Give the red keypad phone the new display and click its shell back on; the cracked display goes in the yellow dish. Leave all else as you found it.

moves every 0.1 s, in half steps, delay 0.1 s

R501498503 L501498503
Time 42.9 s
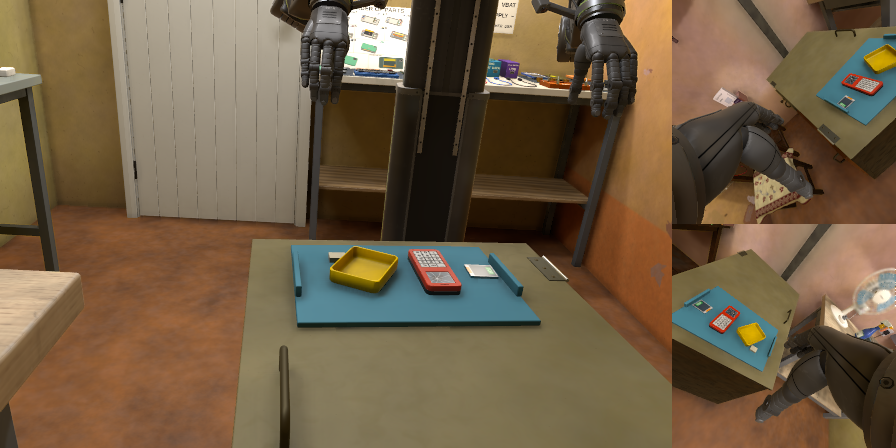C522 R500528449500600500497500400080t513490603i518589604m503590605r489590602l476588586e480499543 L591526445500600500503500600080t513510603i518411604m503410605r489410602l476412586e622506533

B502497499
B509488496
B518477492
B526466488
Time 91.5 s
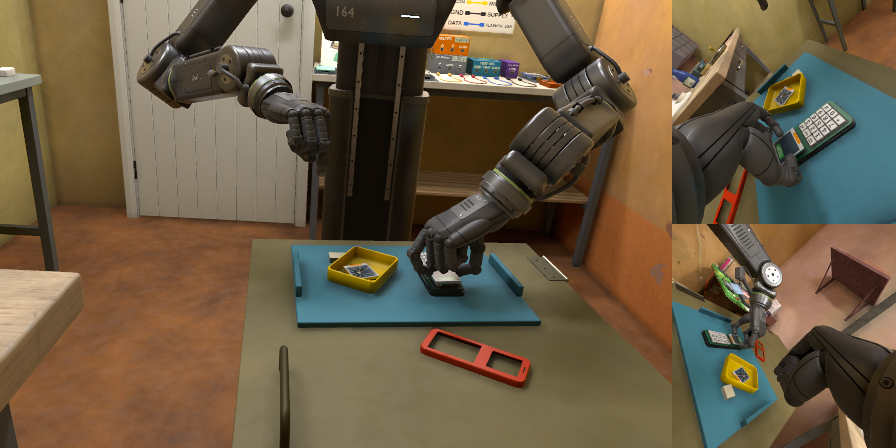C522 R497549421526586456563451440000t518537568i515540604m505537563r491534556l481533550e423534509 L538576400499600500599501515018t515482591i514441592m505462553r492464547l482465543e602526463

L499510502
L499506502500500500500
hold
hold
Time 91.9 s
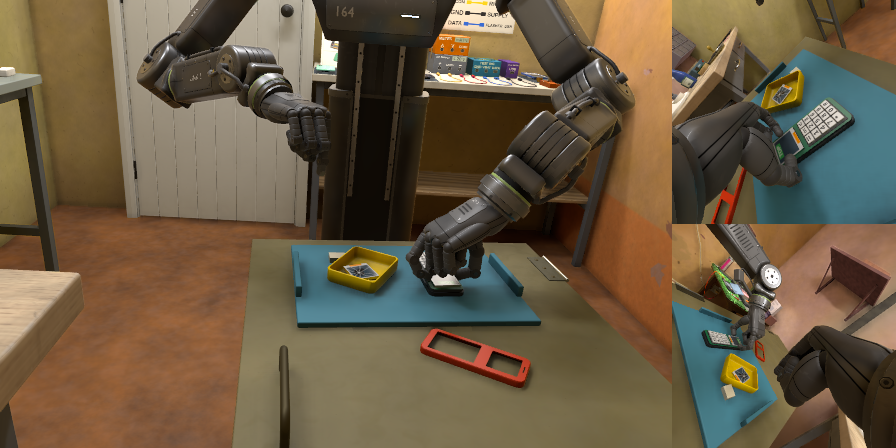C522 R497549421526586456563451440000t518537568i515540604m505537563r491534556l481533550e423534509 L538577400500600500599500515018t515482591i514440591m505462553r492464547l482465543e601526463

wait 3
L501508503t500489497i502511497
L501512503t500487496i502513496
L501516503
L501518503
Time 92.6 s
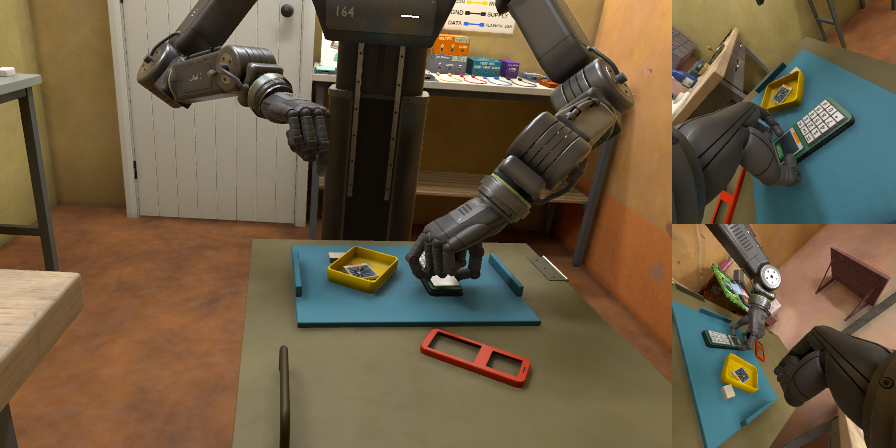C522 R497549421526586456563451440000t518537568i515540604m505536563r491534556l481533550e423534509 L538578400500600500599500515018t515482590i514440591m505462553r492464547l482465543e601526463

L502518501
hold
hold
hold
L501508503
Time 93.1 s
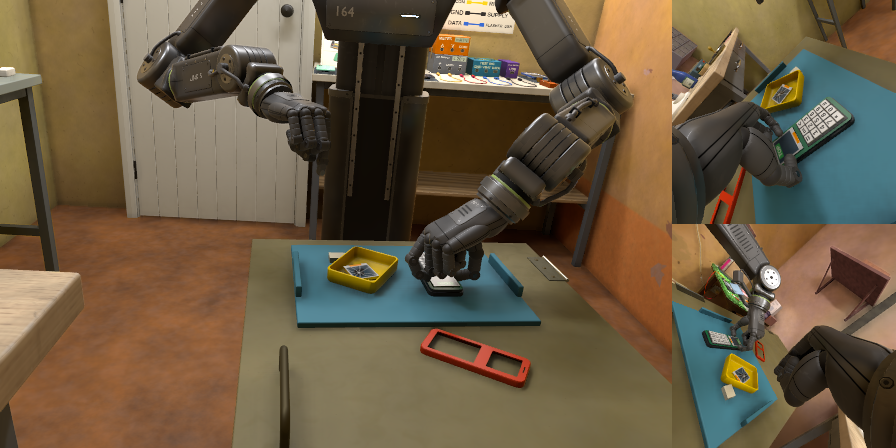C522 R497549421526586456563451440000t518537568i515540604m505537563r491534556l481533550e423534509 L538578400500600500599500515018t515482590i514440591m505462553r492464547l482465543e600526463

L501498503t500490498i501510497
Lt500497499i500504499
L501498503t500501500i500499500
L501498503t500502500
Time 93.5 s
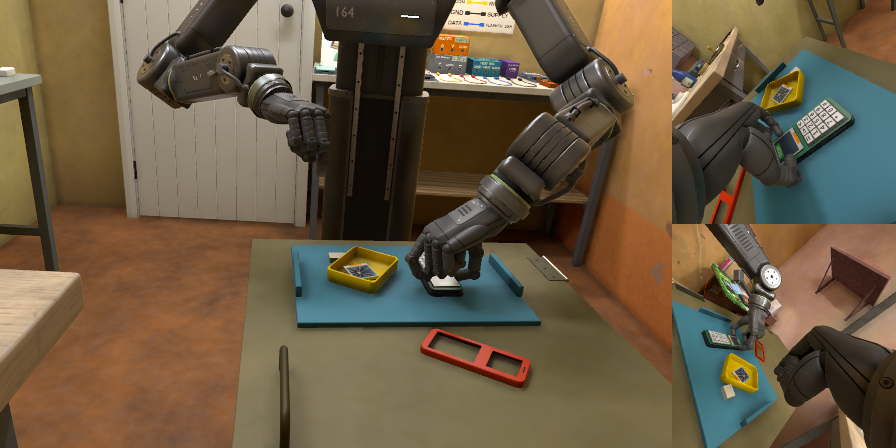C522 R497549421526586456563451440000t518537568i515540604m505537563r491534556l481533550e423534509 L538578400500600500599500515018t514482591i514440591m505462553r492464547l482465543e601526463

hold
Lt500501500i500499500
hold
L499492502i500499500m500501503r500501502l500501502
L499486502t499502500i499496501m500500505r500501503l500501504
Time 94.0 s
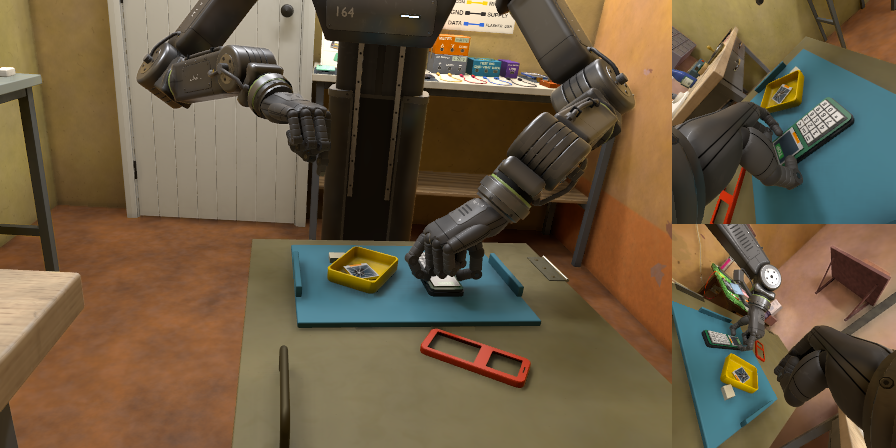C522 R497549421526586456563451440000t518537568i515540604m505536563r491534556l481533550e423534509 L538578400500600500599500515020t514484590i514439591m505462553r492464547l482465543e601526463

L501472498500498500500t498506500i499492500m500500505l500501504
L502464492500494500500i499493500m500500505r500501505
L503464476500482500500m500500505
L503472457500464500500t500502500m500501504r500501504l500500501
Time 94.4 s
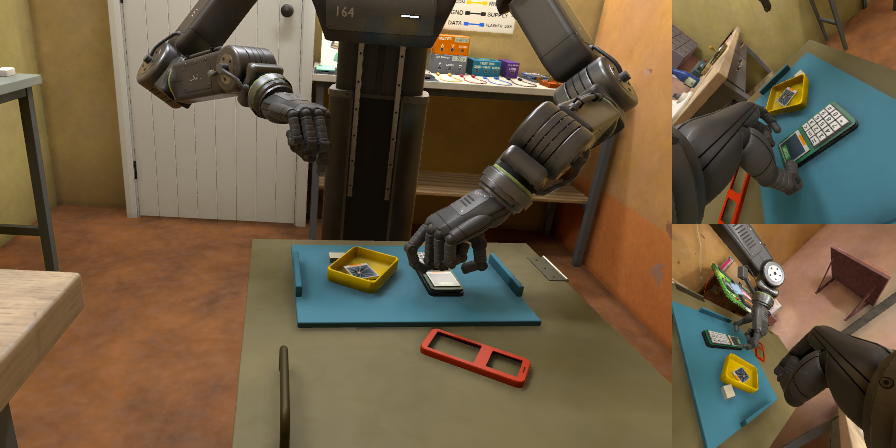C522 R497549421526586456563451440000t518537568i515540604m505537563r491534556l481533550e423534509 L538574399500600500599500517029t513489591i513432591m505463559r492466552l482467547e602525463

L504482432500446500500l500500501
L505488416500432500500m500500501r500500502l500500501
L507494402497424501500l501501502
L507500397497418501500
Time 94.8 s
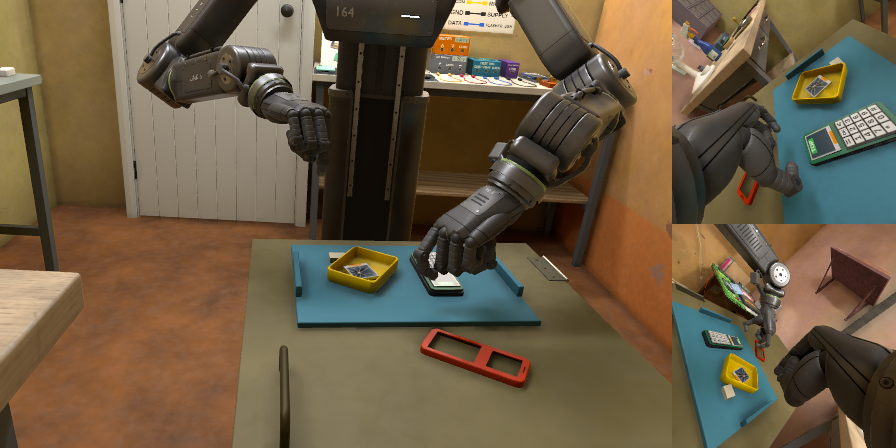C522 R497549421526586456563451440000t518537568i515540604m505536563r491534556l481533550e423534509 L539571389500600501590499543030t513490591i513431591m505464562r492466555l482467548e600524460

L507506395498418499500
L508512400498420499500l500500501
L506514412498430499500
L505512428496442499500
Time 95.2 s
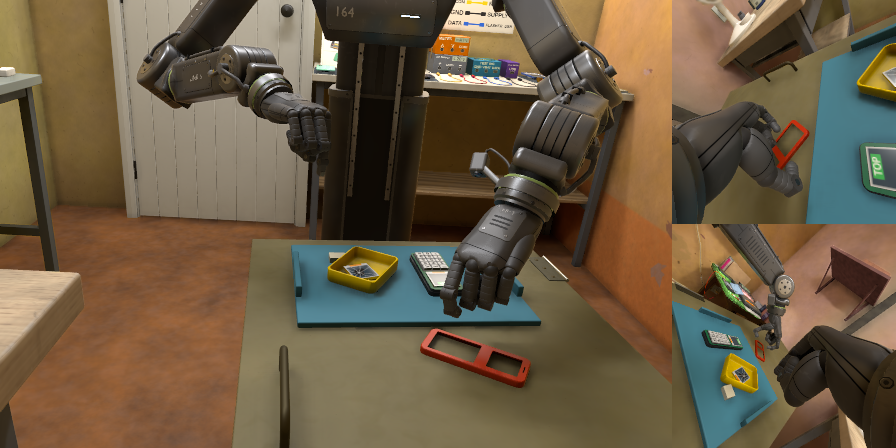C522 R497549421526586456563451440000t518537568i515540604m505537563r491534556l481533550e423534509 L540572373500600501565499576030t513490591i513431591m505463562r492466556l482468550e592523456

L504508453496462499500
hold
hold
hold
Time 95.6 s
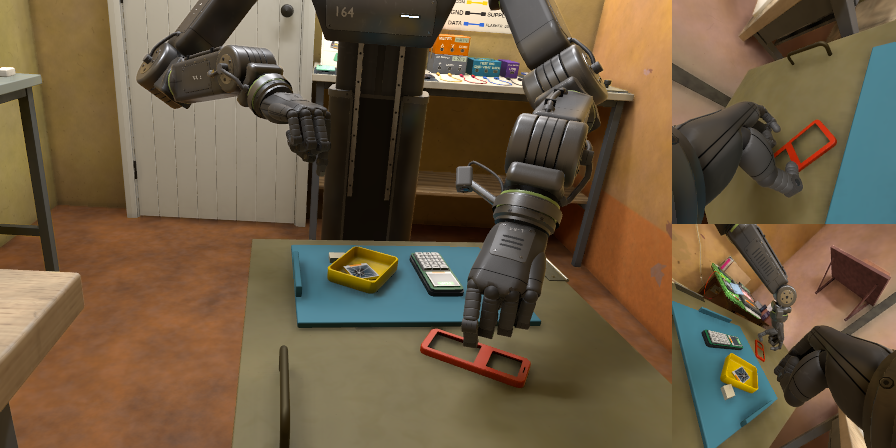C522 R497549421526586456563451440000t518537568i515540604m505537563r491534556l481533550e423534509 L541574366500600500548500588030t513490591i513431591m505463562r492466556l482467550e585521453

hold
L499498502
L499500502
L499512502
L501524503
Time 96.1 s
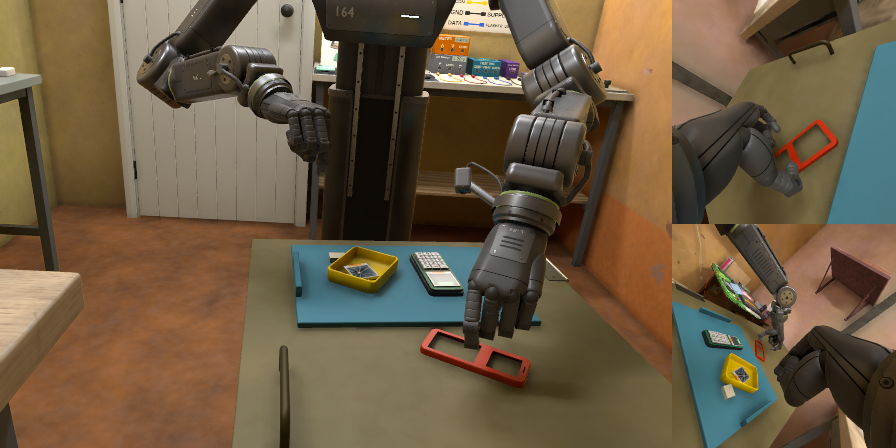C522 R497549421526586456563451440000t518537568i515540604m505537563r491534556l481533550e423534509 L541574365500600500547500588030t513490591i513431591m505463562r492466556l482467550e584521453

L501532503
L501532503
L501528503
L501524503
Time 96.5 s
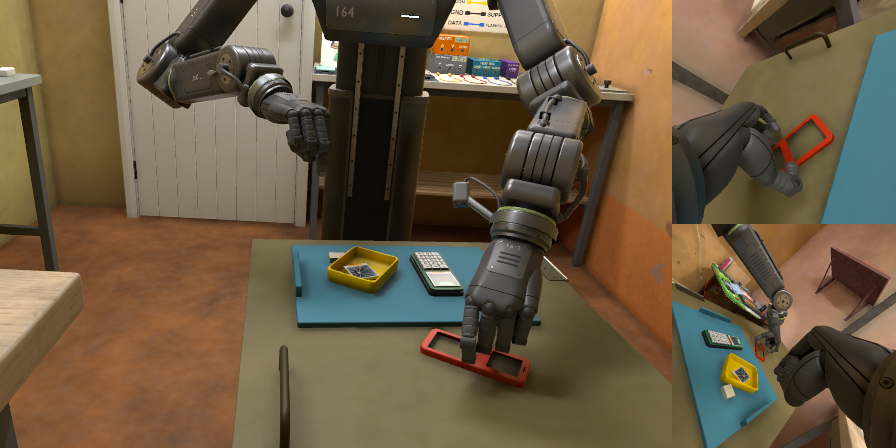C522 R497549421526586456563451440000t518537568i515540604m505536563r491534556l481533550e423534509 L541579365500600500547500588030t513490591i513431591m505463562r492466556l482467550e583522453

hold
hold
hold
Lt500498500i500503501
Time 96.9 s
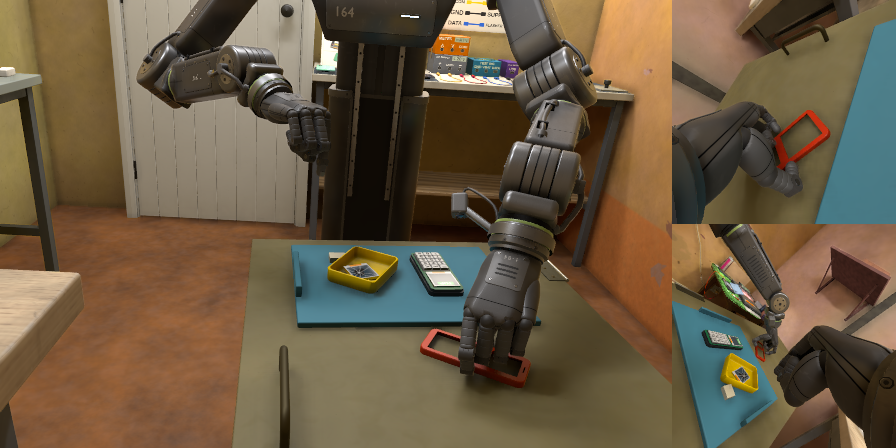C522 R497549421526586456563451440000t518537568i515540604m505537563r491534556l481533550e423534509 L541581365500600500547500588030t513490591i513431591m505463562r492466556l482467550e581522453

Lt501495500i501505501
hold
Lt500497500i500501500
Li500503499r500500499l500500499
Lt500495499i500506498m500500497r500500497l500500498
Lt500493499i501508498l501500498
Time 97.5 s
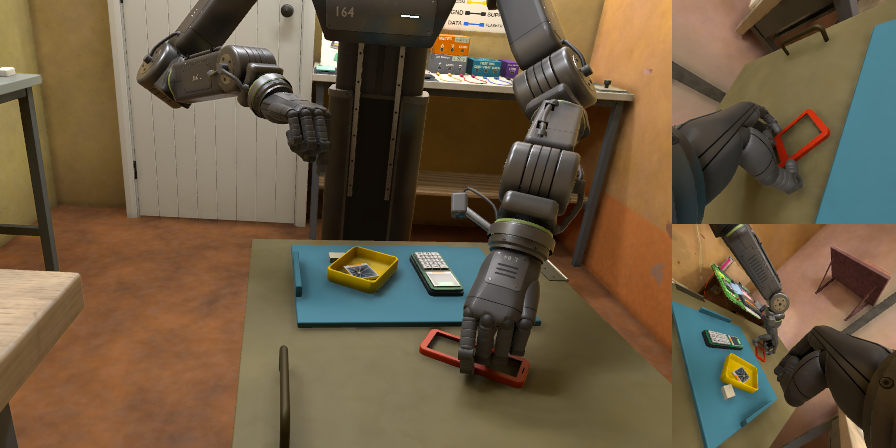C522 R497549421526586456563451440000t518537568i515540604m505537563r491534556l481533550e423534509 L541581365500600500547500588026t513488591i513434592m505463562r492466556l482467550e581522453

Lt501495499i501505499l501500498
Lm500500497r500500498l501500498
Lr500500498
Lm500500497
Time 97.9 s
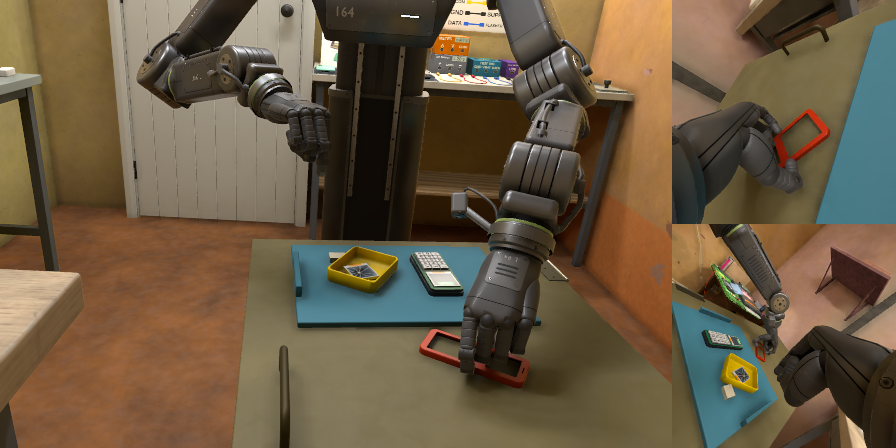C522 R497549421526586456563451440000t518537568i515540604m505536563r491534556l481533550e423534509 L541581365500600500547500588025t513487591i513435591m505463558r492466552l483467547e581522453

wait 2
L499496502r499499499l500499499
L499490502
L499476502
L501460504
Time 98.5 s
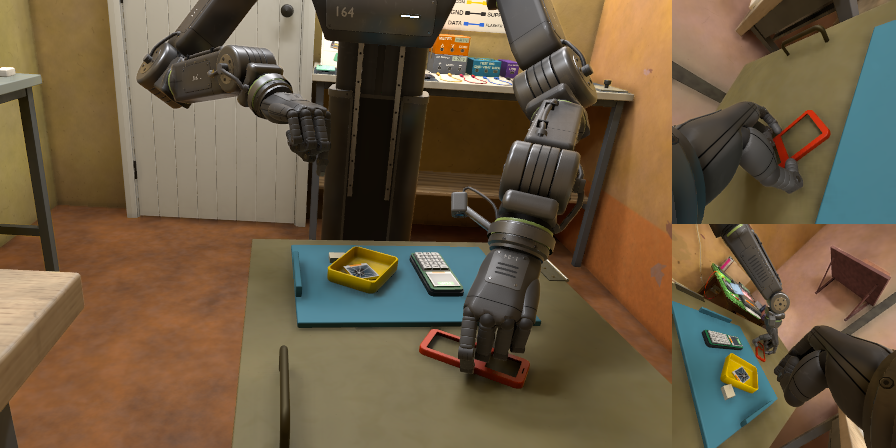C522 R497549421526586456563451440000t518537568i515540604m505537563r491534556l481533550e423534509 L541581365500600500547500588025t514487591i514435591m505463556r492466551l483467546e581522453

L500452515500506500500t500494499i501506499r500499499l500499499
L499452529500516500500i501507498m500499499r500499498
L497462551500532500500t500493499i501508498m500499498l500500498
L496472574500548500500
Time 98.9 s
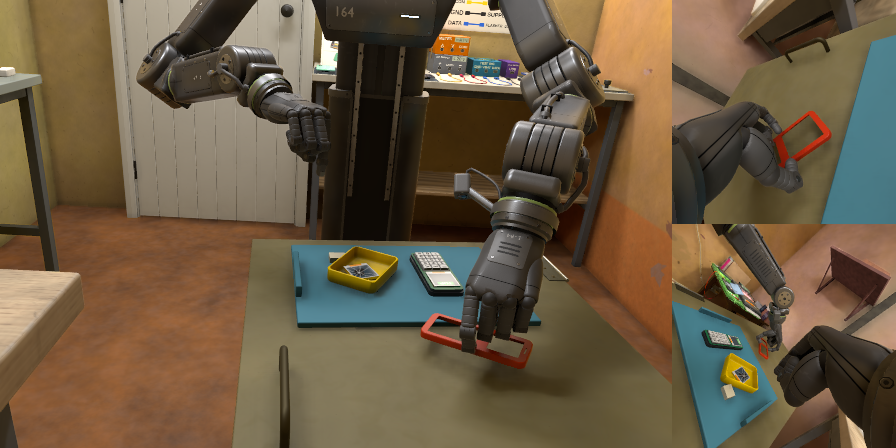C522 R497549421526586456563451440000t518537568i515540604m505537563r491534556l481533550e423534509 L541575367500600500550500587025t514487591i514435592m505463556r492465550l482466545e585522453

L493482596502562501500t500492498m500500498r500499498l500499498
L493486611502572501500
L492496621502576501500
L491504625502580501500
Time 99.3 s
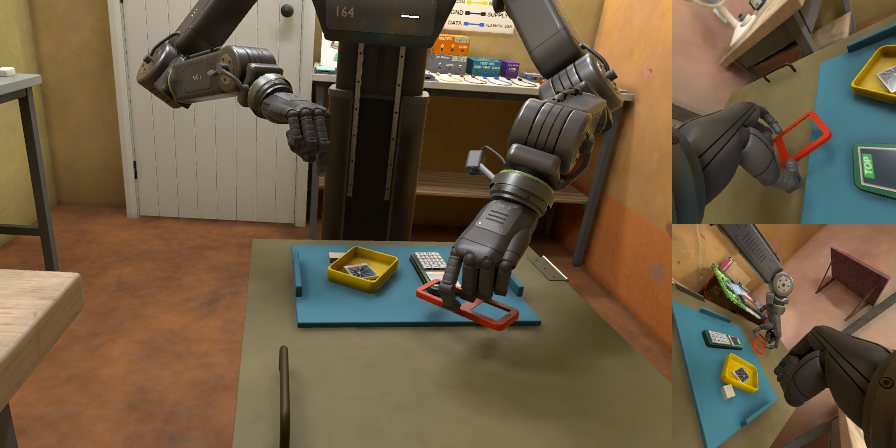C522 R497549421526586456563451440000t518537568i515540604m505536563r491534556l481533550e423534509 L540571379501600499572500570025t514487591i514435592m505462554r492464548l482465543e595524458

L491512623502578501500
L492516615502574501500
L493516598502562501500
L495514578502550501500
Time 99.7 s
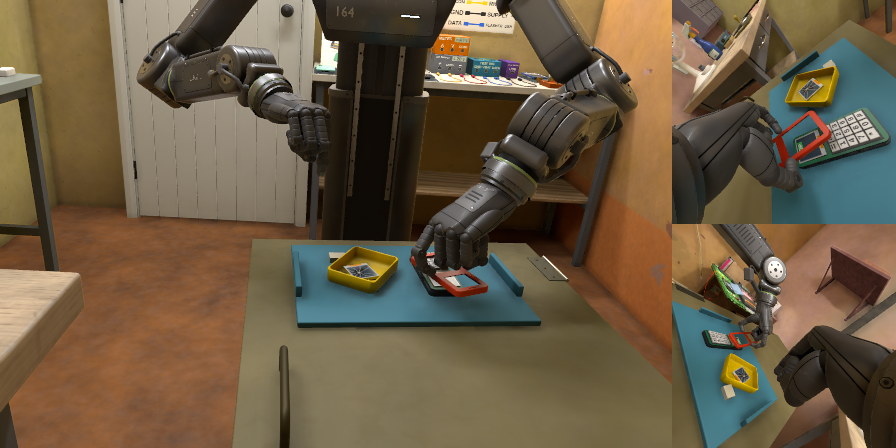C522 R497549421526586456563451440000t518537568i515540604m505536563r491534556l481533550e423534509 L538572397501600499593500536025t514486591i514435592m505462553r492464547l482465543e603526464

L497510551502532501500
L499506529502518501500
hold
hold
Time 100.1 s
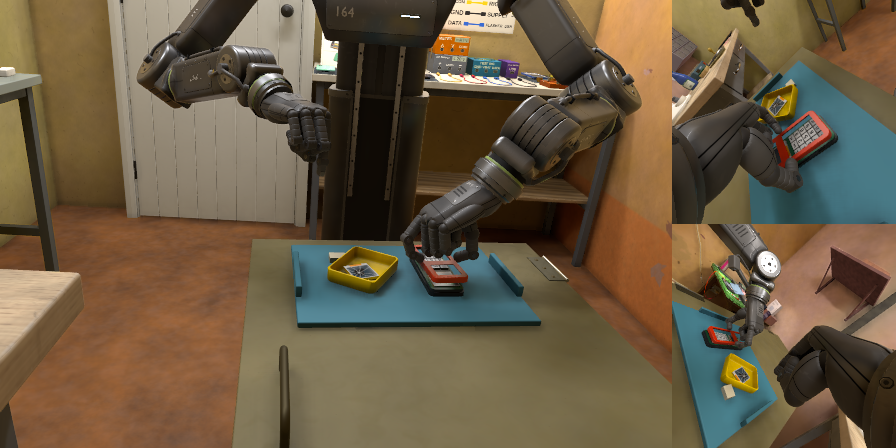C522 R497549421526586456563451440000t518537568i515540604m505537563r491534556l481533550e423534509 L538574407500600500599500515025t514486591i514435592m505462553r492464547l482465543e606527467

hold
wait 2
L497500501
L497504501
L498508499
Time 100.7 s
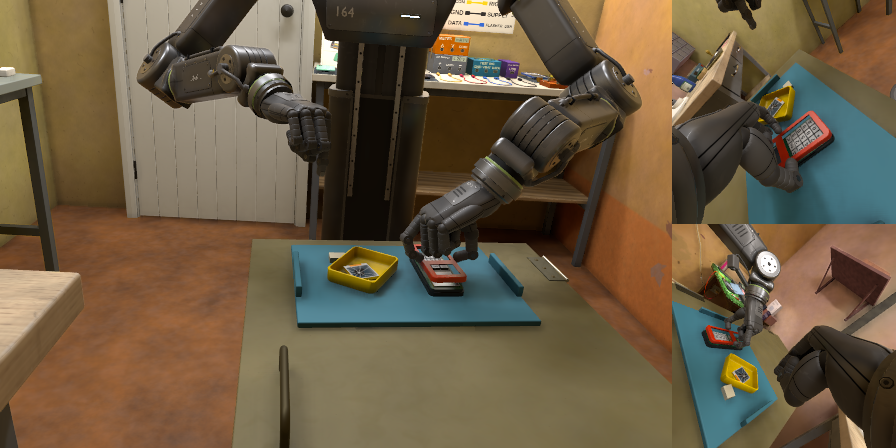C522 R497549421526586456563451440000t518537568i515540604m505537563r491534556l481533550e423534509 L538574407500600500599500514025t514486591i514435592m505462553r492464547l482465543e606527467

L500512500
L502512501
L501510503
L499508502
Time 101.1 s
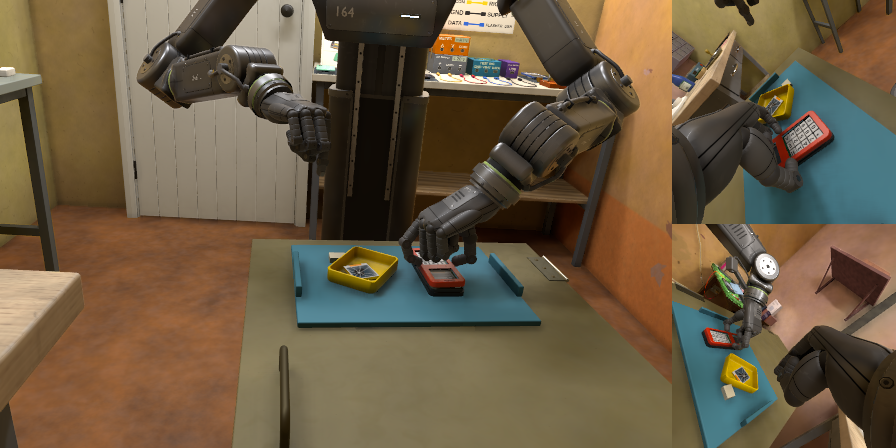C522 R497549421526586456563451440000t518537568i515540604m505536563r491534556l481533550e423534509 L537576407500600500599500514025t514486591i514435592m505462553r492464547l482465543e605527467

L499506502
hold
hold
L499508502t499491498i501510497
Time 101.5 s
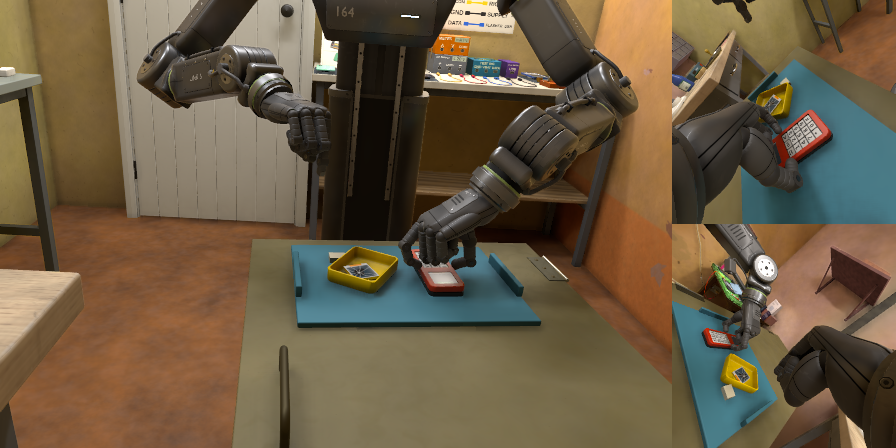C522 R497549421526586456563451440000t518537568i515540604m505537563r491534556l481533550e423534509 L537577407500600500599500514025t514486591i514435592m505462553r492464547l482465543e605527467

L499512502t500485496i502516495l500501501
L501518503t501481495i503519493
L501522503t501481494
L501528503
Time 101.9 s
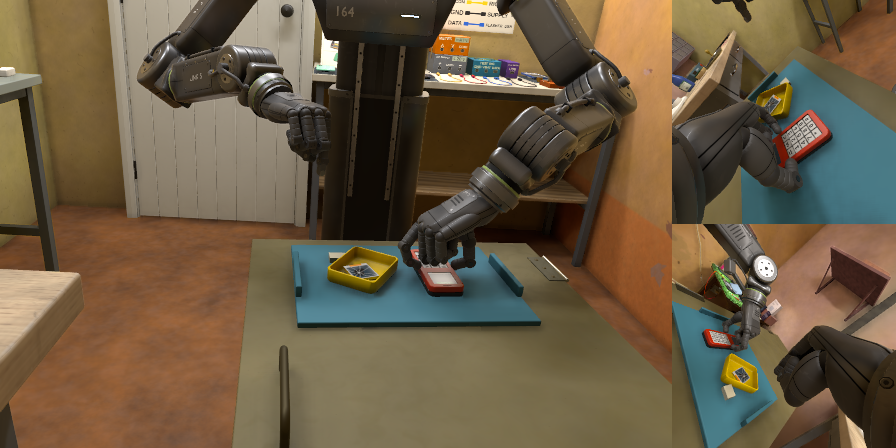C522 R497549421526586456563451440000t518537568i515540604m505536563r491534556l481533550e423534509 L537577407500600500599500514025t513487591i513435591m505462553r492464547l481465543e604528467

L501532503l500499499
hold
hold
hold
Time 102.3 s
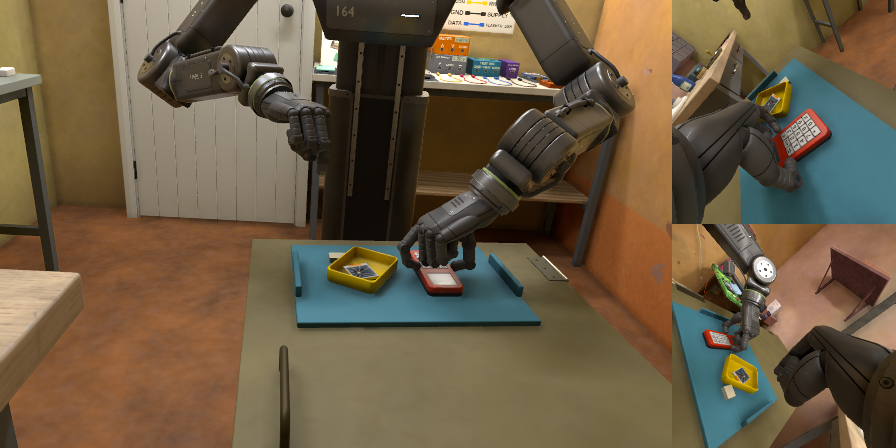C522 R497549421526586456563451440000t518537568i515540604m505536563r491534556l481533550e423534509 L537578407500600499599500514025t513486590i514433590m505462553r492464547l481465543e604528467

hold
L501520503
L501510503
L501502503
L501496503t501486497i502515496
L501494503t500495499i500506499
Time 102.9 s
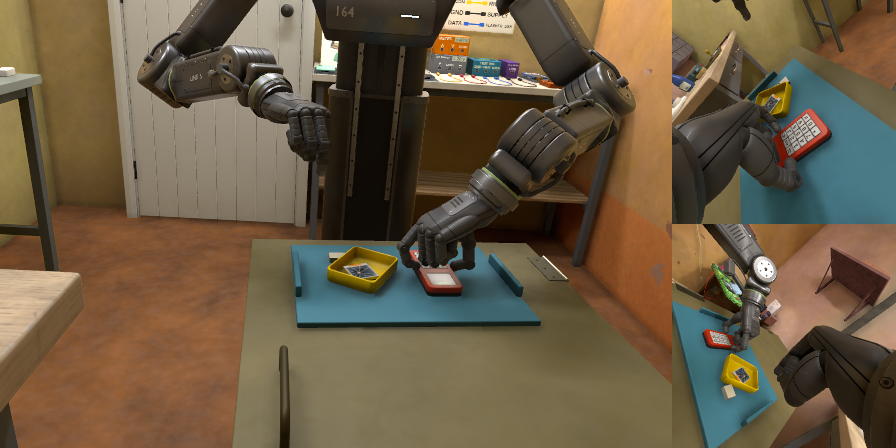C522 R497549421526586456563451440000t518537568i515540604m505537563r491534556l481533550e423535509 L537578407500600500599500514025t513486590i514433591m505462553r492464547l481465543e604528467

L501494503t500501500i500500499
R501498504 L501488503t499502500i500499500
L501480503
L501468503m500500501r500500501l500500501e511486493
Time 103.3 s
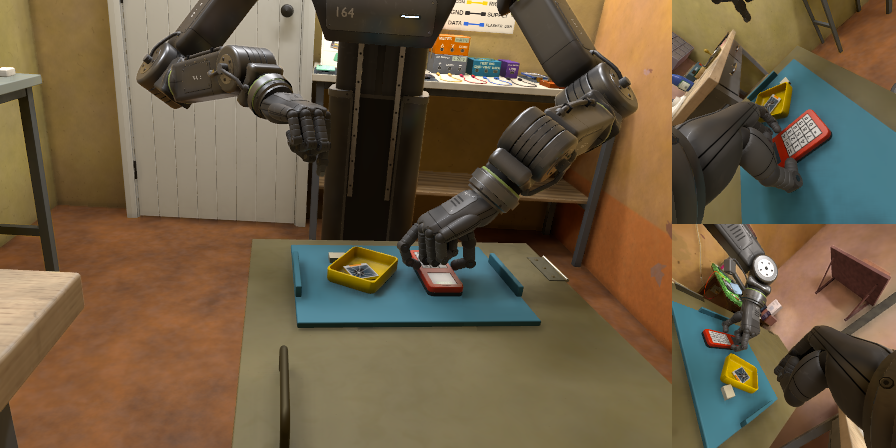C522 R497549421526586456563451440000t518537568i515540604m505537563r491534556l481533550e423535509 L537577407500600500599500514026t513486591i514434590m505462553r492464547l481465543e605528467

L501458503t500503500i499498500m500501504r500502503l501501503
L508448507t500508506i499492507m500500505r500502505l501502504
L517440512t500511510i499487513m500500505r500501504l501503504
L535432517t502512512i499491512m500500505r500500502l500501504
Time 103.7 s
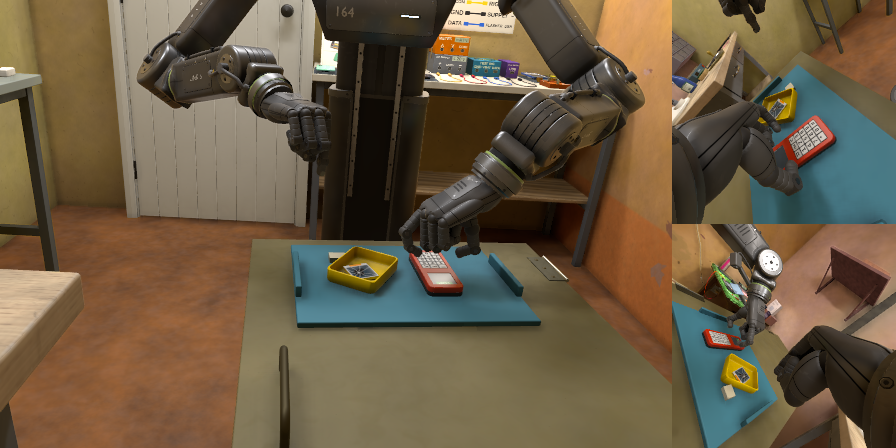C522 R497549421526586456563451440000t518537568i515540604m505537563r491534556l481533550e423534509 L537572407500600500599500514030t513490592i513430592m505463556r492466550l482466545e607525466

L549428526t500508508i500497507r500500502l500501503
L558428528i500499502m500500503l500500502
L560430531r500500502
L552440527m500500501r500500502l501500501e558458516
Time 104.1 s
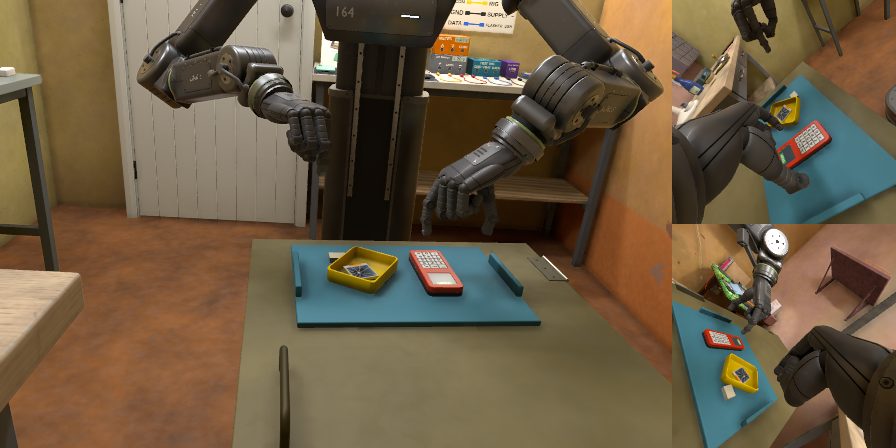C522 R497549421526586456563451440000t518537568i515540604m505536563r491534556l481533550e423534509 L544561410500600500599500514047t513502604i512421605m505463561r492466553l482467549e614521468

L542452521e551454510
L527468515
Lr500500501
hold
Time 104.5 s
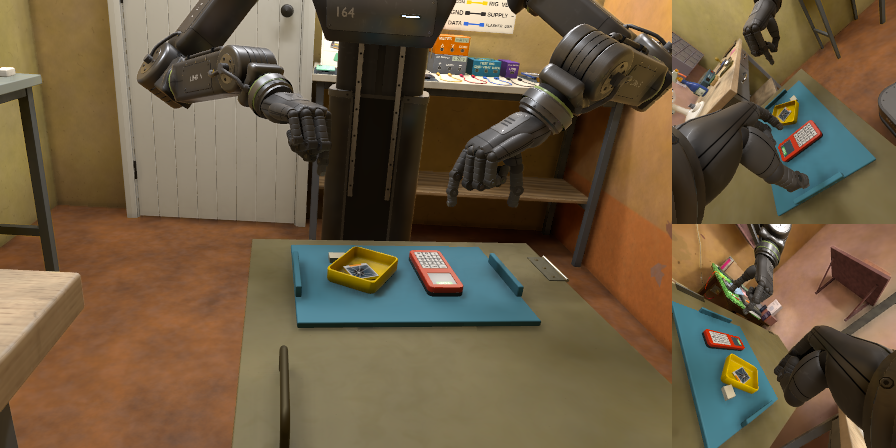C522 R497549421526586456563451440000t518537568i515540604m505537563r491534556l481533550e423535509 L551553414500600500599500514048t513502604i512419605m505463562r492466555l482467550e622515470

hold
hold
hold
hold
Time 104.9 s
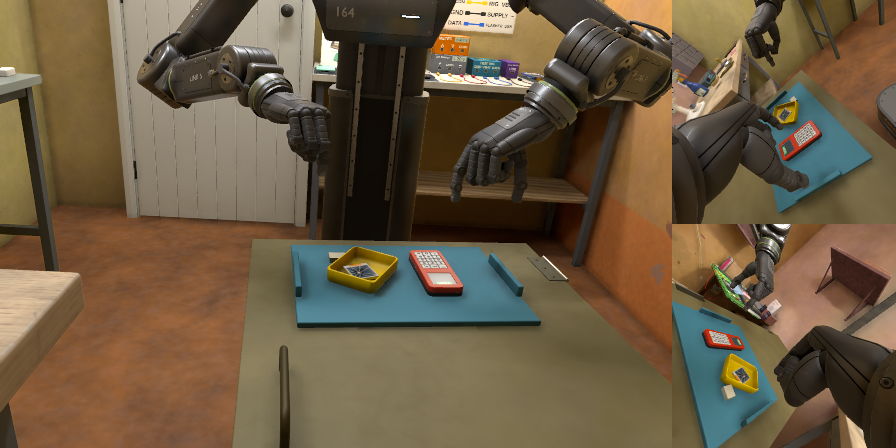C522 R497549421526586456563451440000t518537568i515540604m505536563r491534556l481533550e423535509 L552552414500600500599500514048t513502604i512419605m505463562r492466555l482467550e623514470

hold
hold
hold
hold
